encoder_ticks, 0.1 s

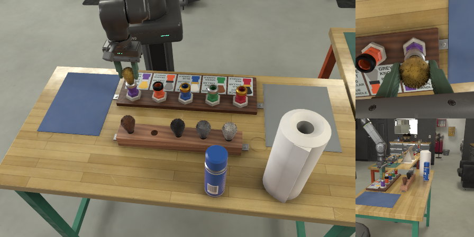R joints 1 37 108 0 35 12, 444 -68 890, 1 0 -100, -23 -97 0, 41. Torso joints 482. Camera 1212 88 1566, -64 -1 -77, 6 100 -6
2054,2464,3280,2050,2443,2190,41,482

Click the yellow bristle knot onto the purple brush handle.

2053,2471,3279,2049,2439,2192,32,482
